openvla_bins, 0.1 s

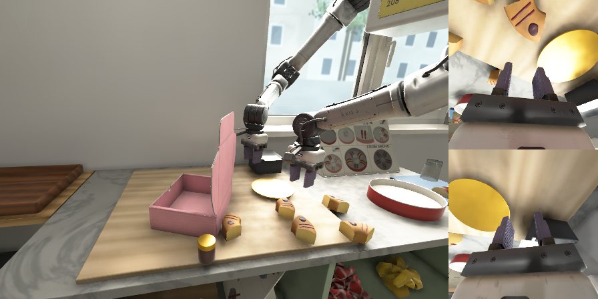R 113 34 824, -3 96 29, -56 -26 78, 40. L 241 94 643, -3 96 29, -56 -26 79, 40. Base. Camera 378, 3 -96 -29

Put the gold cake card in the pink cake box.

128 140 132 128 128 128 108 127 140 132 128 128 128 108 128 128 128
